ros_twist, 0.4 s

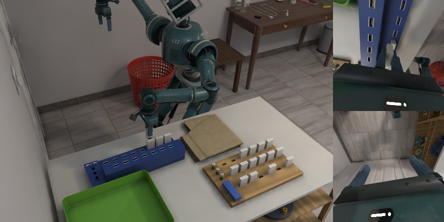R 381 -293 417, 0 0 -100, 0 100 0, 110. L 520 405 158, 0 -1 -100, -14 -99 1, 15. Base. Camera 1084 1366 1141, -45 -65 -61, -82 57 0

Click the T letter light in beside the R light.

right_twist: {linear: {x: 0.000, y: 0.000, z: 0.000}, angular: {x: 0.00, y: 0.00, z: 0.00}}
right_gripper: {position: 0.110}
left_twist: {linear: {x: 0.062, y: -0.056, z: -0.136}, angular: {x: 0.00, y: 0.00, z: 0.00}}
left_gripper: {position: 0.000}
cmd_vel: {linear: {x: 0.000, y: 0.000}, angular: {z: 0.000}}
